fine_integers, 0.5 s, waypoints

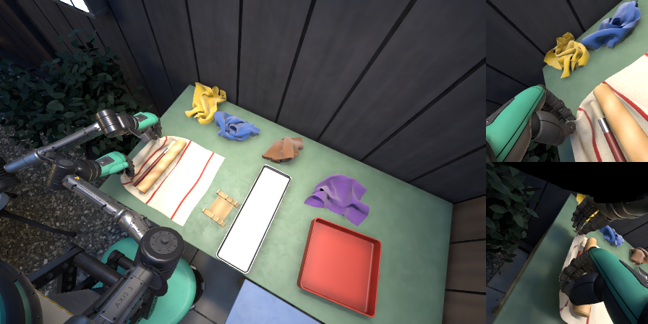R 408 118 823, -1 -1 -100, 99 -11 -1, 0, tips 16 46 121, 21 58 126, 4 53 125, -12 49 122, -28 51 109. L 584 104 822, -1 0 -100, -100 0 1, 0, tips 16 -40 124, 21 -52 126, 4 -48 124, -12 -47 122, -27 -49 110. Base. Camera 307 -365 1560, 41 15 -90, 45 -89 5
40794,11803,82308,-23345,-20996,197,0,1640,4646,12145,2105,5803,12582,361,5287,12481,-1218,4944,12176,-2768,5119,10911,58442,10392,82229,22161,-22209,-85,0,1607,-3974,12358,2064,-5198,12588,371,-4786,12412,-1228,-4677,12178,-2732,-4921,10959,0,0,0

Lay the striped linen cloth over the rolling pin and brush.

40806,8273,83658,-23344,-20989,271,0,1692,5780,11604,2071,4550,12138,415,4814,12271,-1217,4931,12174,-2761,5114,10912,58412,6802,83614,22152,-22220,-93,0,1769,-5817,11605,1965,-3810,11995,399,-4587,12189,-1227,-4754,12176,-2709,-5005,10957,0,-28,-1
